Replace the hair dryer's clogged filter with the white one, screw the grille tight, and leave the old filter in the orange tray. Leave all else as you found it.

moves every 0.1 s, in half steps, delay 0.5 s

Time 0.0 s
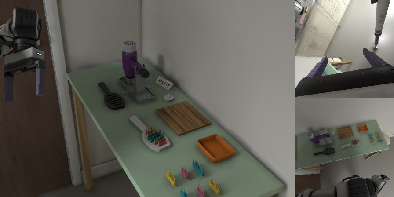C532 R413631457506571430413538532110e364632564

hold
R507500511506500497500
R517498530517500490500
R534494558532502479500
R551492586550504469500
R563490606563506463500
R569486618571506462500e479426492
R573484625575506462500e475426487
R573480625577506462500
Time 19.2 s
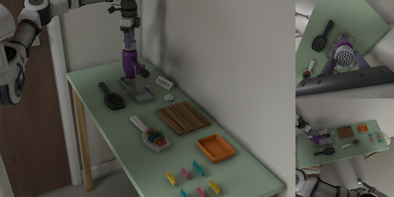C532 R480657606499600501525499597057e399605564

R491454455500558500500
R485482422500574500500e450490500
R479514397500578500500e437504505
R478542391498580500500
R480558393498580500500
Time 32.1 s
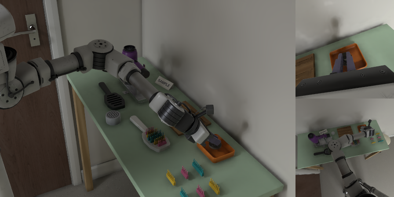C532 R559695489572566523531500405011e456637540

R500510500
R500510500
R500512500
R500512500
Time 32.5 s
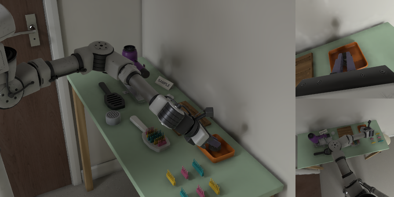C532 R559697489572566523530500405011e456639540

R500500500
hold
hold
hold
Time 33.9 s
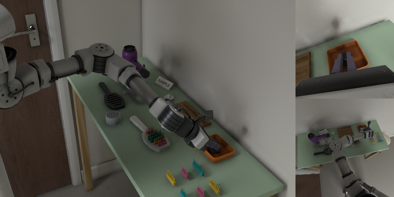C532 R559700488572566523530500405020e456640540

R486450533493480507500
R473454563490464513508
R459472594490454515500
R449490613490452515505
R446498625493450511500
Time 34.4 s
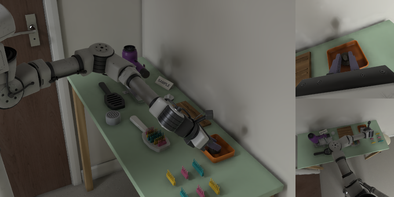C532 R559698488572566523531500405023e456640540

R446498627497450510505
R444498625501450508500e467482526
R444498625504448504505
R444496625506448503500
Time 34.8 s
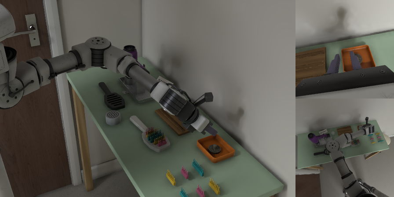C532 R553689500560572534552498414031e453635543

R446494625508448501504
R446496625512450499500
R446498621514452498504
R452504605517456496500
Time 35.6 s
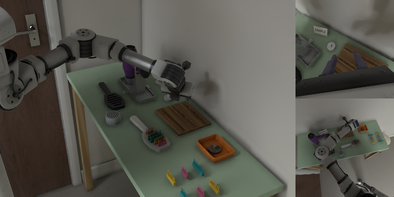C532 R530688554517574565596502472050e439632555

hold
hold
R500500500
hold
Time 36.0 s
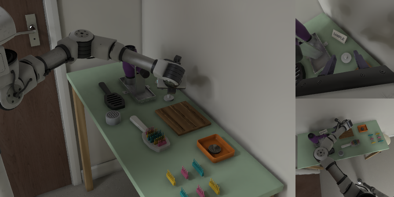C532 R522690571500567574600501499054e437634556

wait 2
R501516510500500500479
R500530520500500500470
R498536518
R499532508
R502518502
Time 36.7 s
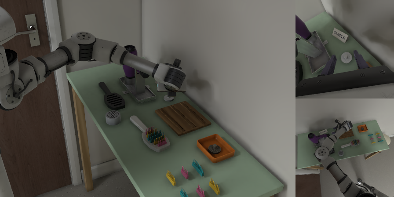C532 R522693571499565576600500501054e438636555

hold
hold
R498500500500500500484
hold
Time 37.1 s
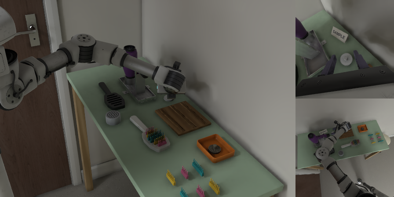C532 R522698574498566576600501501054e438638556

hold
hold
R500500500500500500496
hold
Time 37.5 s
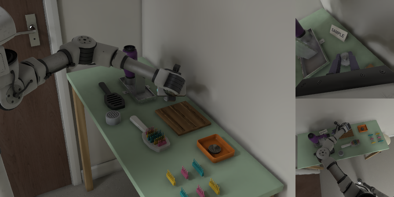C532 R522700575499565576600500501024e438640555

hold
R502482500
R502456500498504500500
R502422496496510500500
R505398494496516500500
R503382494496518500500
R498378496496520500500
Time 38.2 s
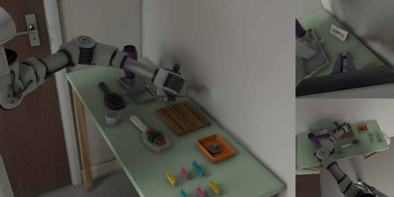C532 R522700575499565576600500501012e438640555

R478384514498522500500
R454398535498524500500
R429424557498524500500
R414446569498522500500
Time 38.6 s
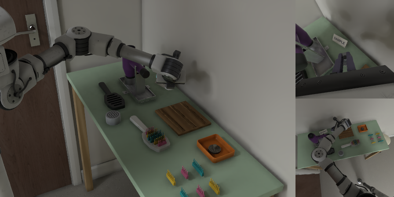C532 R523683574505567574600500493012e435631557

R409458574500520500500
R409460574500520500500
R409460574500520498500
R407460576502520498500
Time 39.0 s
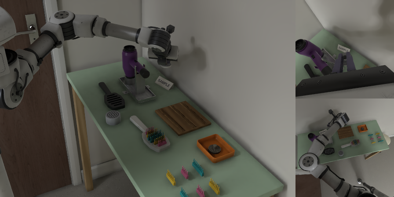C532 R516659578517568571597500476012e422618562

R407462576502520498500
R416470569504520498500
R458510538504520498500
R502550504504518498500
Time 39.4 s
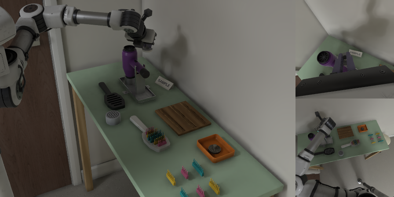C532 R497650593528569567592500461012e394614567

R517560492502512498500
R509544495
R500522500500502500500
hold
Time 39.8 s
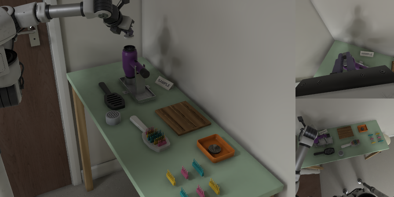C532 R479643608539567564586500448011e368615565

hold
hold
hold
hold
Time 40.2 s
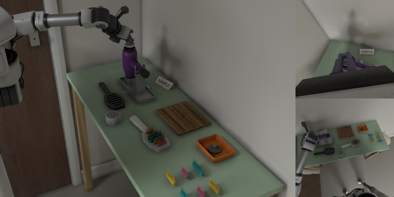C532 R481654607544566561581500442011e364622566

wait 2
R498502498
R498504498
R500508500
R500510500
R500512500
R500512500
R500512500
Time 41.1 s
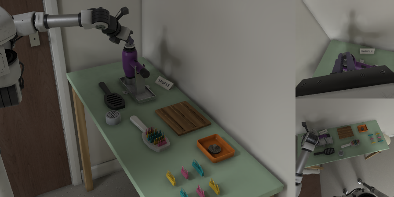C532 R481654607544566561581500442011e364623566

R500512500
R500510500
R500512500
R500502500
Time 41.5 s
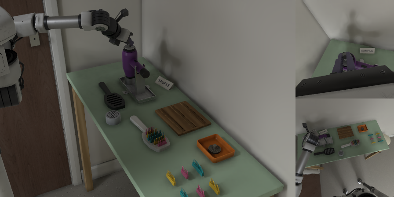C532 R481656607544566561581500442011e364624566

hold
hold
hold
R500502502500500500500
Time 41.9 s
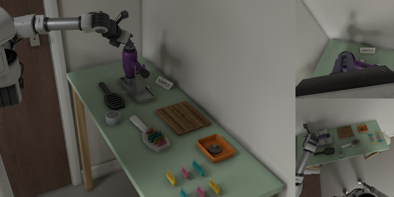C532 R481658607544565562581500442011e364625566

hold
R500502500500500500512
hold
hold
hold
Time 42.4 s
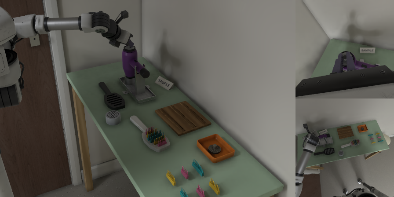C532 R481658607544565561581500442011e364625566

hold
hold
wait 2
R500482500498500502500
R498466496496500504511
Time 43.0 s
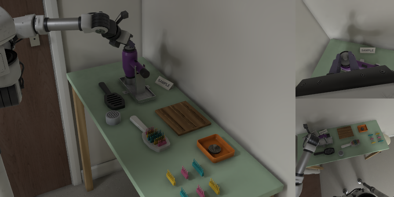C532 R481658607544565561581500442023e364625566

R494474467490504513500
R487494434484508520528
R482522407479512526500
R480542391479512528535
R479552385479512528500
R479554383477512526515
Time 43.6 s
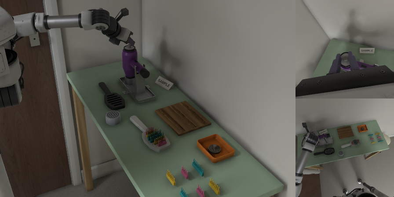C532 R480654607543567560581500442023e364623566

R477556383475512525500
R477558385475512525503
R476560387475514523500
R476562387473514523500
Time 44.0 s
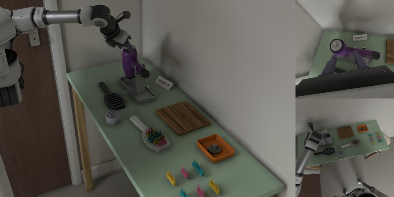C532 R477658589535581548576506436059e366617565

R476562387473514523500
R478562393473514521500
R481564415476512519500
R486562442480510516500
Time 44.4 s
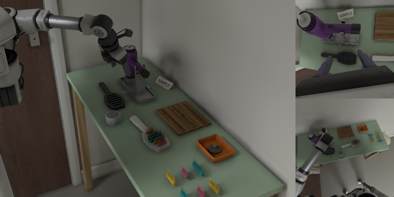C532 R472669565522592531569508428077e370617566

R493550469487508511500
R497536488491504505500
R500520498
hold
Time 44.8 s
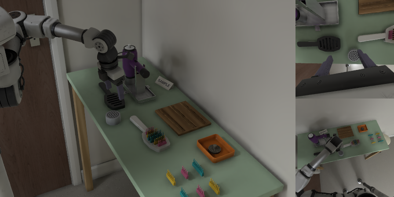C532 R467682541509599512560504420077e377621568

hold
hold
hold
hold
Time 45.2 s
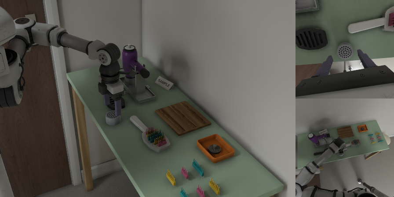C532 R465693533500600501555501417077e382628569

hold
R500518500500500500495
R500538498500500500490
R500544498
R500538500
R500522500
R500508500
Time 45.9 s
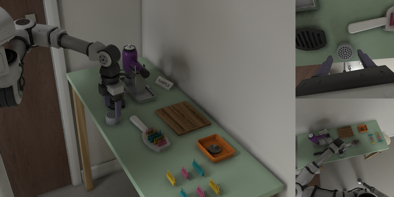C532 R465694533500600501555500417077e381628569

hold
R500500500500500498460
R500500500500500498460
R500500500500500500490
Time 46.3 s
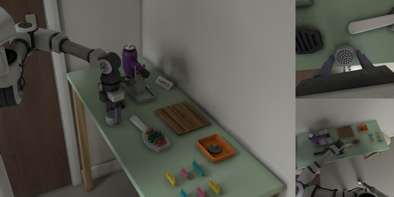C532 R465702533500600501555500417067e382632570

R500500500500500500490
R500500500500500500490
hold
hold
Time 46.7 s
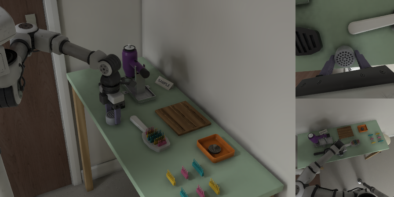C532 R465703533501600501555500417057e382633570

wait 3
R500482500500492500500
R502460502500480500500
R502432516500458500500
R506414535500438500500
R511410560498426500500
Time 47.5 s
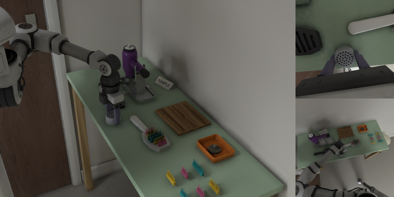C532 R465703533501600501555500417057e382633570

R515414578498422502500
R516416588500420502500
R518416589500420500500
R518416589500420500500
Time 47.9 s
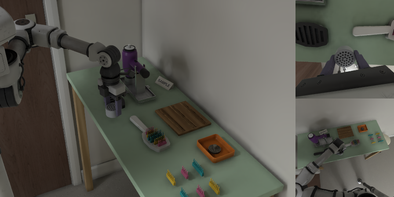C532 R466693536501600501572500431057e381628569

R518416589500420500500e513458489
R518418591502420500500
R518424593502420500500
R519436601500418500500
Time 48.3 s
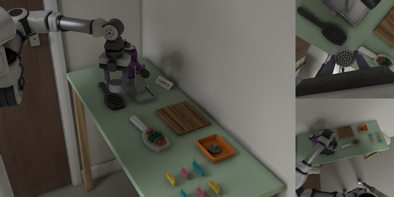C532 R469674552500600501598500482057e379618567

R522454609500416500500
R523476617502418500500
R521496615502420500500
R518518595502428500500
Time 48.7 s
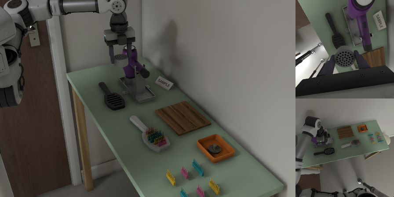C532 R473656571500600501592499540057e381608565

R513534566502440500500
R506540535502462500500
R503536512502484500500
R500522500500496500500
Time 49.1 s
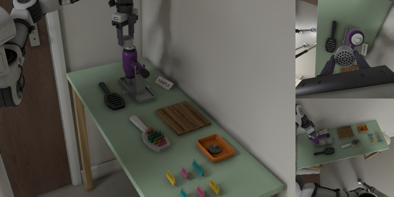C532 R477647594500600500552500585057e391603563

hold
R500502500500500500500
R500500500
hold
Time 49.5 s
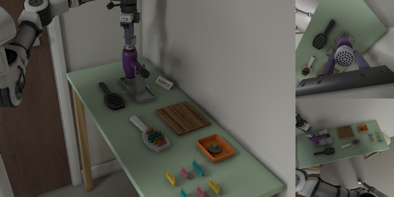C532 R480654606500600501518499598057e399606564

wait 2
R498502500
R498504502
R498506502
R498508500
R498508500
R500506500
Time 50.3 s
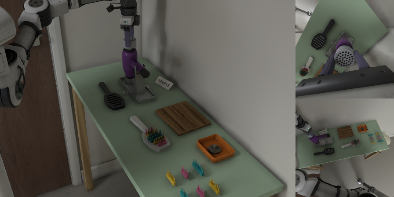C532 R480655606500600501517499599057e399607564

R500504500
R500506500
R500506500
R500506500
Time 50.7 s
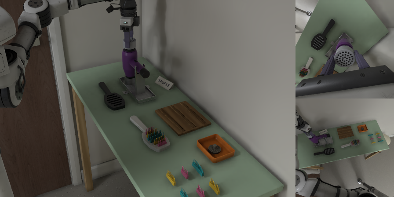C532 R479657606500600501517499599057e398607564

R500506500
R500508500
hold
R500500500
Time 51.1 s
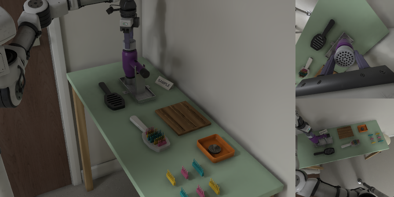C532 R479658606500600501517499599057e398608565

hold
hold
hold
hold
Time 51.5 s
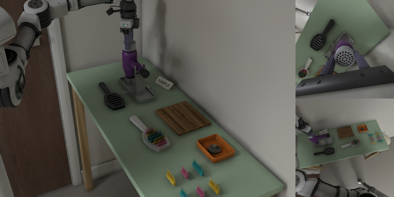C532 R479659606500600501517499599057e398608565

hold
R500502500500516500500
R500502500500536500500
R500502500500560500500
R500502500500580500500
R500502500500598500500
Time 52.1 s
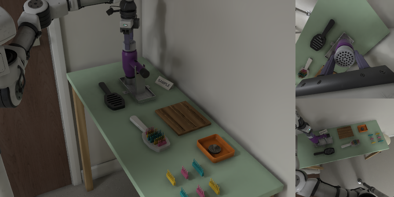C532 R479659606500600501517499599057e398608565

R500502500500610500500
R500502500500616500500
R500502500500620500500
R500502500500620502500
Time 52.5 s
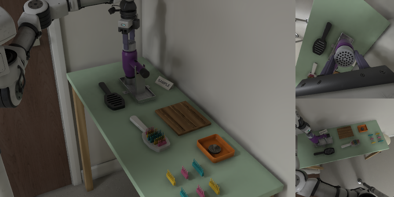C532 R479659606500600501540499591057e398609565

R500504500500618502500
R500504500500618502500
R500504500500620502500
R500504500500620502500
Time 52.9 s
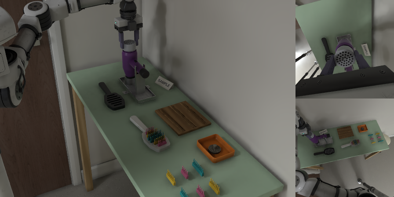C532 R479659606500600502593499537057e398611566

R498504500500618502500
R498504500500618502500
R498504500500620502500
R498504500500620502500
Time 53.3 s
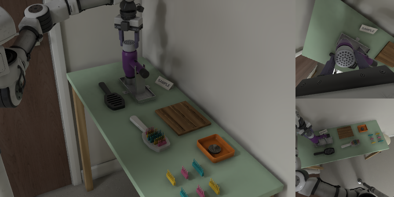C532 R479659606500600501588500453057e398614567

R498504500502618502500
R498504500502618502500
R498504500500620502500
R500504502500620502500
